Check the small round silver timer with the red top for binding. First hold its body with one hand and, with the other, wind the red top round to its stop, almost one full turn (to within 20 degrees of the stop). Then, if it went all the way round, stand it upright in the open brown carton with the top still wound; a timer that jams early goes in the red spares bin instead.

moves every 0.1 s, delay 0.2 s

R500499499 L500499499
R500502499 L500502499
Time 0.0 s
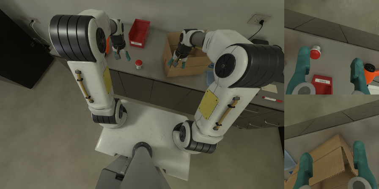C567 R552639358500600500404500528072e555549288 L469636371500600500404500528072e466544303

R500509499e500510501 L500509499e500509501
R501518499e500518500 L500517498e500518500
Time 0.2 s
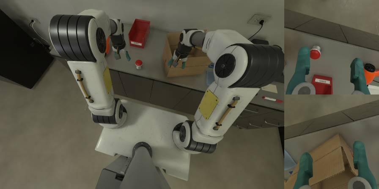C567 R552639358500600500404500528072e555549289 L469637371500600500404500528072e466544303

R500523498e500524500 L500523498e500524500
R500523499e500523500 L500523499e500524501
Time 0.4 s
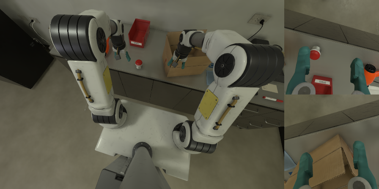C567 R552639358500600500404500528072e555548289 L469637371500600500404500528072e466543304

R500519499e500522500 L501520499e500522500
R500513499e500517499 L501513499e500517499
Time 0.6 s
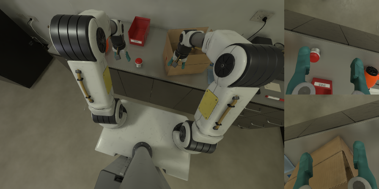C567 R552640358500600500404500528072e555548289 L469637371500600500404500528072e466543304

L500504499
hold
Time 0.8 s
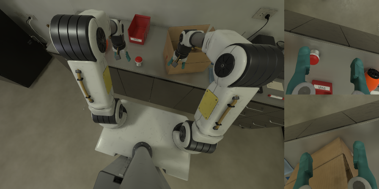C568 R552639358500600500404500528072e555548289 L469637371500600500404500528072e466543304

hold
hold
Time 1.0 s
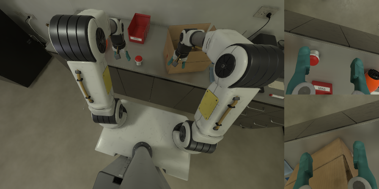C568 R552638358500600500404500528072e554549288 L469636371500600500404500528072e466544303

hold
R493503503502488498500
R485506507504475495500
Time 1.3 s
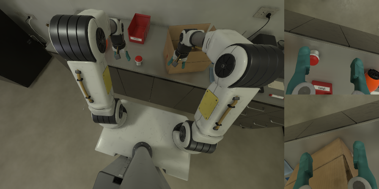C567 R552639358500600500404500528072e554549289 L469636371500600500404500528072e466544304

R478509512504465493500
R474510514504459492500
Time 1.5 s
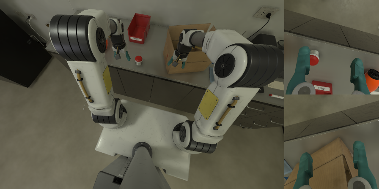C567 R551639359501600501403501523072e554549289 L469636371500600500404500528072e466544304

R472511515504455492500
R472511515504454492500
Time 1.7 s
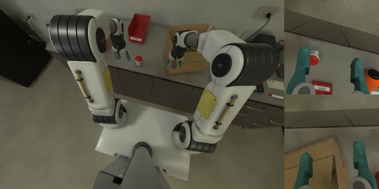C567 R547641361505600504400505499072e553550291 L469636371500600500404500528072e466544304

R474511516504454492500
R474511516503454492500
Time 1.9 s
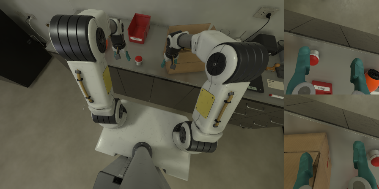C567 R542644364509599509406511468072e551552293 L469636371500600500404500528072e466544303

R474511516503454491500
R474510516503454491500
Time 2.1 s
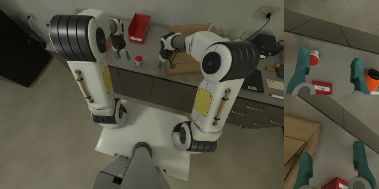C567 R537645367511599513417516446072e550554296 L469636371500600500404500528072e466544303

R474510516503454491500
R474511516503454490500
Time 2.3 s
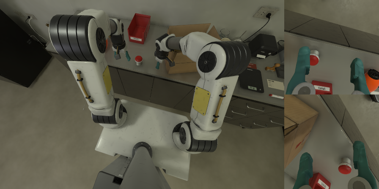C567 R532648371511598518440521423072e549556299 L469636371500600500404500528072e466544304

R475511516504454489500
R475511517505454489500
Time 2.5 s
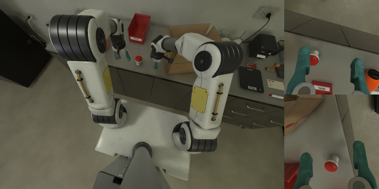C567 R525651375510596524478526406072e548559302 L469636371500600500404500528072e466544303

R475511517505454488500
R476511517506455487500
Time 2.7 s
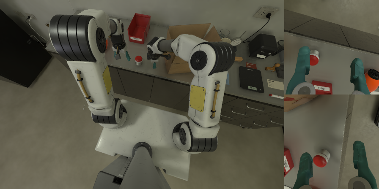C567 R520653379509595530511529405072e547562304 L469636371500600500404500528072e466544303

R476511517507455487500
R476511518507456486500
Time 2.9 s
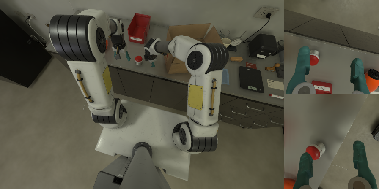C567 R516655382507594534535529411072e546565307 L469636371500600500404500528072e466544303

R476512518508456485500
R477513518509458485500
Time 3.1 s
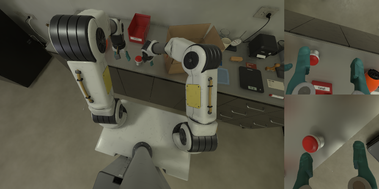C568 R510658386503591540570527434072e545569310 L469636371500600500404500528072e466544303

R479514518509461486500
R481514518509466487500
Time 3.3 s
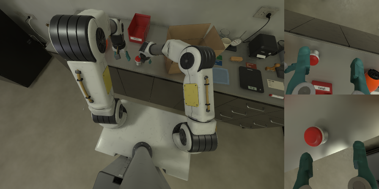C568 R505661390499589545590520461072e544573312 L469636371500600500404500528072e466544303

R485515516508473490500
R490514514506481493500
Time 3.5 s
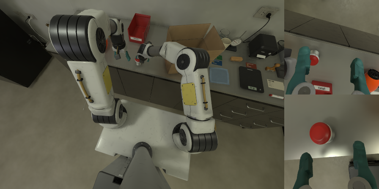C568 R501663393496587548597514482072e542577315 L469637371500600500404500528072e466544303

R495509508504489496500
hold
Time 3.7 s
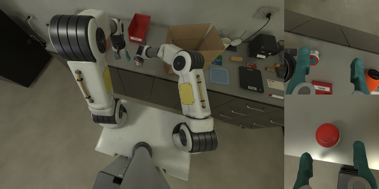C568 R496667398492585553599504509072e541582317 L469637371500600500404500528072e466544303

hold
hold
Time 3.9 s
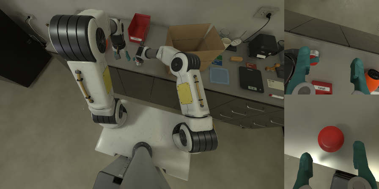C568 R495670400490584554598500519072e540585318 L469637371500600500404500528072e466544303

hold
hold
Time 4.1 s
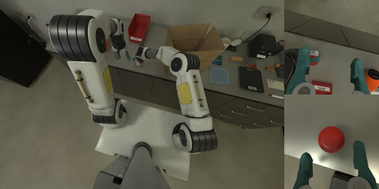C568 R495670400490583554598500519072e540585318 L469637371500600500404500528072e466544303

hold
R501498498
L501499498
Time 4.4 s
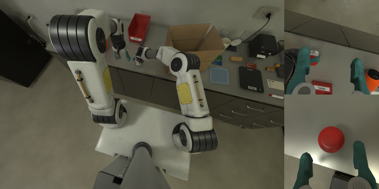C568 R495670400490583554598500519072e540585318 L469637371500600500404500528072e466544303

hold
R501499499
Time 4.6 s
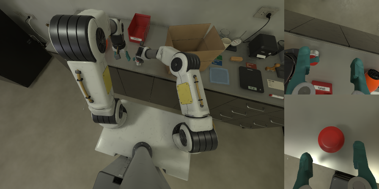C568 R495669400490583554598500519072e540585318 L469637371500600500404500528072e466544303

hold
R500504503499499500500
R498514510498498500500
